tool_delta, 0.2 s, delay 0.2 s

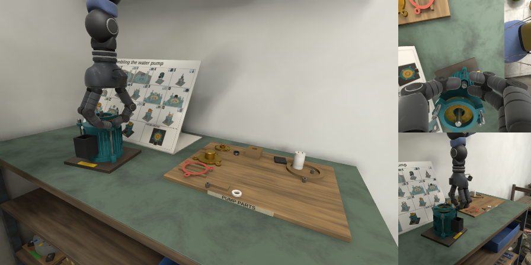R -252 171 565, 0 100 0, -65 0 -76, 13, tips 0 -18 158, 15 17 160, -15 17 160. Base. Camera 303, 1 30 95, 100 -4 0

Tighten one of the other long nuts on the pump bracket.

R472512448500500553501t500500500i500501500m500501500 B500500500
